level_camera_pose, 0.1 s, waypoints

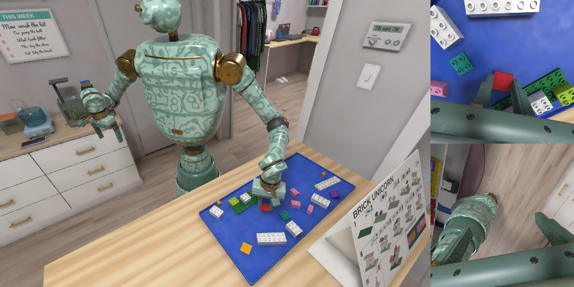R -538 538 796, 1 100 3, -95 0 32, 110. L 173 648 462, 1 100 -1, -97 1 24, 31. Base. Camera 686, -2 60 80, 100 3 0
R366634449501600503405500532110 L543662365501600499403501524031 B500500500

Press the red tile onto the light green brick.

R366635449 L536654368500600499411500545021
